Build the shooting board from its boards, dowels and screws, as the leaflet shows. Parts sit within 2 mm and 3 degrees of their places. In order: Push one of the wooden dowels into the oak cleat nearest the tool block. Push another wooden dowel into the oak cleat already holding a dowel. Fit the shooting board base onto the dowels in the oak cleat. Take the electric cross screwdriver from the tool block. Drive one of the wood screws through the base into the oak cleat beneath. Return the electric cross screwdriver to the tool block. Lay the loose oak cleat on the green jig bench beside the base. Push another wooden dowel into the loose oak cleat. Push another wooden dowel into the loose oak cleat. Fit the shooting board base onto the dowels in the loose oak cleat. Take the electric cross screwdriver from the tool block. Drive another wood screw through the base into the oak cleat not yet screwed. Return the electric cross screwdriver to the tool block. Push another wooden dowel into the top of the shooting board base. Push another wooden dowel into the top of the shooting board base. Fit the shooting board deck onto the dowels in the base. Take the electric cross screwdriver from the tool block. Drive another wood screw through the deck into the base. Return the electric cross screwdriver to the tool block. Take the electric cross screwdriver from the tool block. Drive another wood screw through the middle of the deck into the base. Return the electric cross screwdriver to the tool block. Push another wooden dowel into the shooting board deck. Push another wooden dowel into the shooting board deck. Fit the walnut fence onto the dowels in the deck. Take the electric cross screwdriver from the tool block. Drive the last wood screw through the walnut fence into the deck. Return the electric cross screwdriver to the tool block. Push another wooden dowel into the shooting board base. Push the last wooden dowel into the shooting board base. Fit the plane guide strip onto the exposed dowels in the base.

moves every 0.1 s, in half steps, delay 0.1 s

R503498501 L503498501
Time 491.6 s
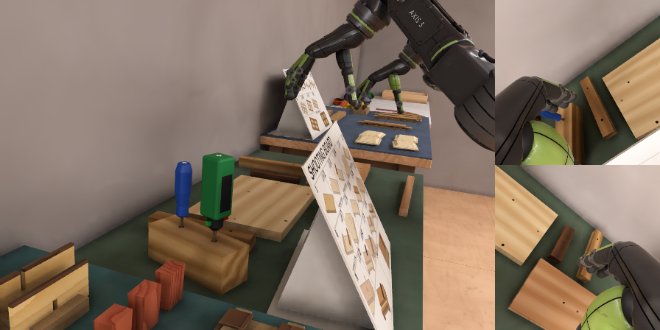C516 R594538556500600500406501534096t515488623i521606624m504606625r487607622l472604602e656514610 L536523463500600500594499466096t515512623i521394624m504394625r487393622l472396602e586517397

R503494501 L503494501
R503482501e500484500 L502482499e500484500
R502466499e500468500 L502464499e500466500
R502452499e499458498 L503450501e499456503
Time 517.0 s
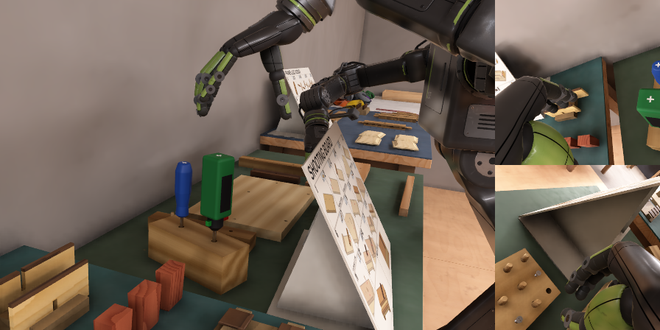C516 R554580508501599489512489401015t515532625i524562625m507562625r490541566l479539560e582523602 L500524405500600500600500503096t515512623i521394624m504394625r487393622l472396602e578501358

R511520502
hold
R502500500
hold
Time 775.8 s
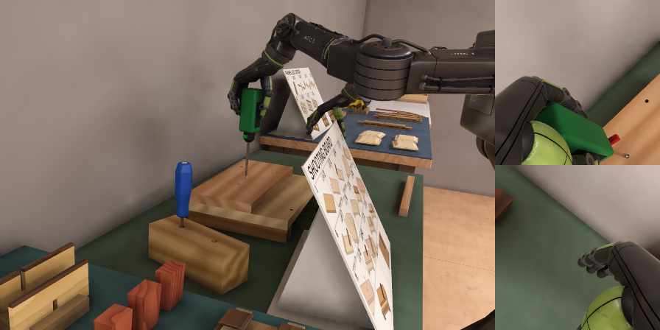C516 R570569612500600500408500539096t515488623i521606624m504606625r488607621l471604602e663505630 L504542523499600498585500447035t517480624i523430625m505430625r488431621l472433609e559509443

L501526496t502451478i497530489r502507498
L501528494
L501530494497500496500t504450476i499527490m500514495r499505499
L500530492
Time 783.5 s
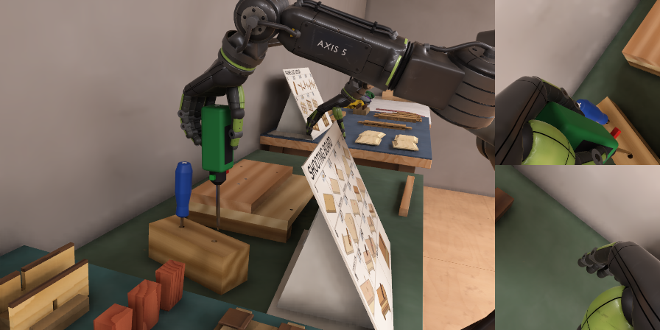C516 R570569612500600500408500539096t515488623i521606624m504606625r488607621l471604602e664505630 L489541429502600498570497429035t527478624i520426626m503431625r487436621l472433609e574510396

L505496503
hold
hold
hold
hold
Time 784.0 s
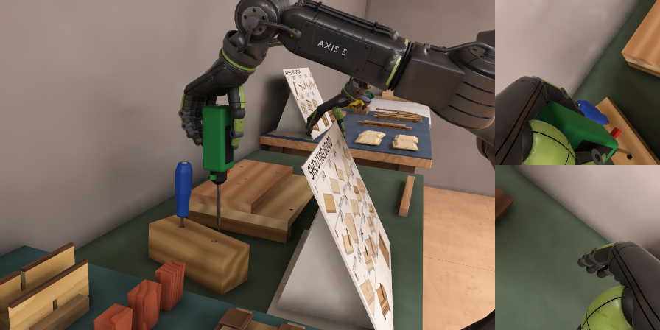C516 R570569612500600500408500539096t515488623i521606624m504606625r488607621l471604602e664505630 L490541429502600498570497429035t527478624i520426626m503431625r487436621l472433609e574510396

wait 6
Lt498484496r500501500
hold
hold
hold
Lr500499500
hold
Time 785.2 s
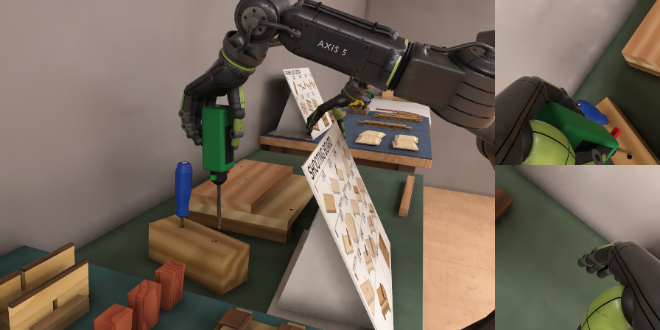C516 R570569612500600500408500539096t515488623i521606624m504606625r488607621l471604602e664505630 L490541429502600498570497429035t527478624i520426626m503431625r487436622l472433609e574510396

hold
Li499511498m500505498r501503499
hold
hold
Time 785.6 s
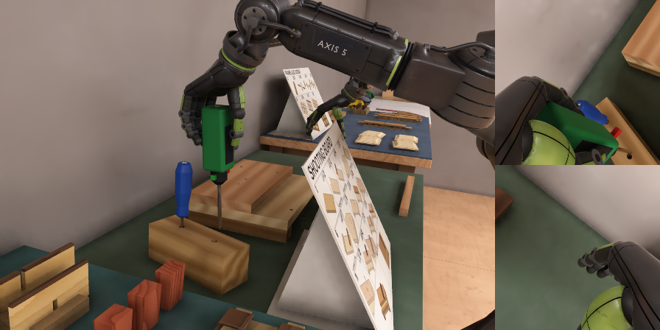C516 R570569612500600500408500539096t515488623i521606624m504606625r488607621l471604602e664505630 L490541429502600498570497429035t527478624i520426626m503431625r487435622l472433609e574510396

hold
L504498499500502502500
L506502497499506504500r500501500
L507508495498508509500
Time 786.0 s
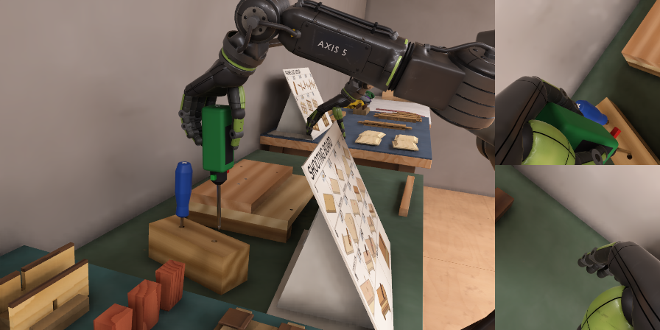C516 R570569612500600500408500539096t515488623i521606624m504606625r488607621l471604602e664505630 L490541429502600498570497428034t528478624i519426626m503431625r487436621l472433609e575510396

L507512495498510509500
L505514495497506507500
L504516499499504504500
L504512499i501511498r500499500
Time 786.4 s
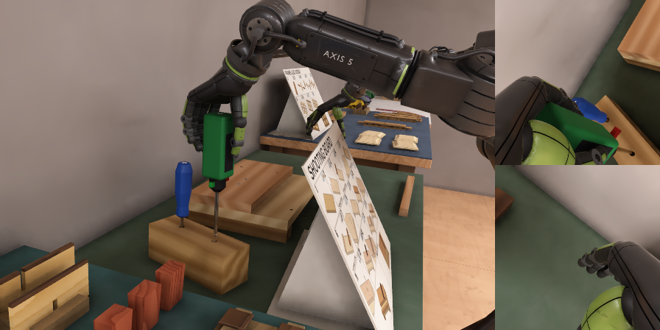C516 R570569612500600500408500539096t515488623i521606624m504606625r488607621l471604602e664505630 L490545428496600496566499424034t528478624i519426626m503431625r487436622l472433609e577512394

L504508499
L502502500
Lr501502499
hold
